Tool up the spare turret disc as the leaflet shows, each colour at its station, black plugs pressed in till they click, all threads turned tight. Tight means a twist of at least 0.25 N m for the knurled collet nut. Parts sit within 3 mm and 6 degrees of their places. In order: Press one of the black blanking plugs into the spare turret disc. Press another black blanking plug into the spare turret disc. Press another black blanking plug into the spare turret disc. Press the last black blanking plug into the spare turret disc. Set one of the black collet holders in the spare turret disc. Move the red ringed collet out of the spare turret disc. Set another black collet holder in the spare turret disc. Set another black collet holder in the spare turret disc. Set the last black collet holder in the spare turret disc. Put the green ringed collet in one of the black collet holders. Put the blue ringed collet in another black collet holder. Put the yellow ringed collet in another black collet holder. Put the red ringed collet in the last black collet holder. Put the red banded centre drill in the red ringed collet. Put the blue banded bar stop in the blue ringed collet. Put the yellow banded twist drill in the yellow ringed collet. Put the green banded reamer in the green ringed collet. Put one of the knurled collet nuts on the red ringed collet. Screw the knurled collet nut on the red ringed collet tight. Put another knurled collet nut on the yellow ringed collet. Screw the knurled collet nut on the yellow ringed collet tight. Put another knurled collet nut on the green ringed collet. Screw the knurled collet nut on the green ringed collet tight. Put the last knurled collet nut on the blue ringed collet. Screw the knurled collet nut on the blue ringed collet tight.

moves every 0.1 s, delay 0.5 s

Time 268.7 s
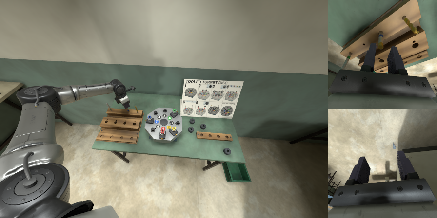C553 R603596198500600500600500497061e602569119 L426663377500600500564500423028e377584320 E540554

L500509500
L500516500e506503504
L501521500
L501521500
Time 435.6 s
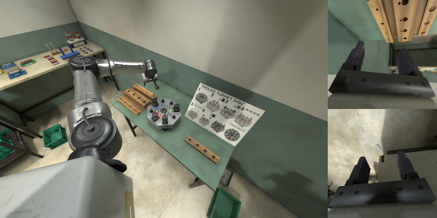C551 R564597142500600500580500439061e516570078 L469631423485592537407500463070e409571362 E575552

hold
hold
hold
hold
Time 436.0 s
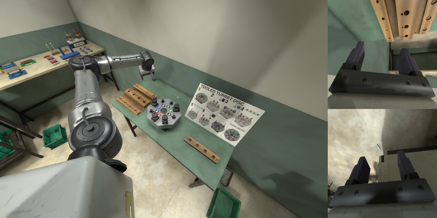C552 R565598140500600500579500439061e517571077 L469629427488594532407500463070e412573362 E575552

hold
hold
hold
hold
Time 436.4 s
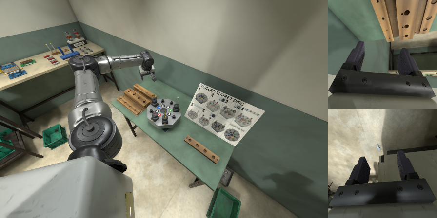C552 R565598140500600500579500439061e517571077 L469629427487594532407500463070e412573362 E575552

hold
hold
hold
hold
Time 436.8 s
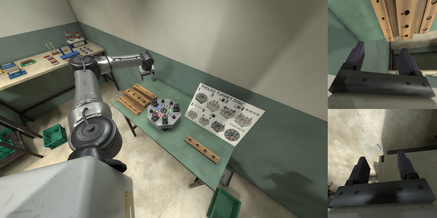C552 R565598140500600500579500439061e517571077 L469629427487594532407500463070e412573362 E575552

done
